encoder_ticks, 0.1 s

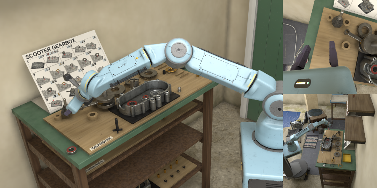R joints 9 62 43 58 107 -63 77, 850 30 150, 66 -35 -67, -24 -94 26, 55. Torso joints 491. Camera 289 1115 847, 21 -84 -50, -98 -20 -8
2152,2756,2543,2706,3269,1329,2927,55,491

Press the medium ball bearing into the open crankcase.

2123,2750,2480,2716,3139,1465,2984,55,491
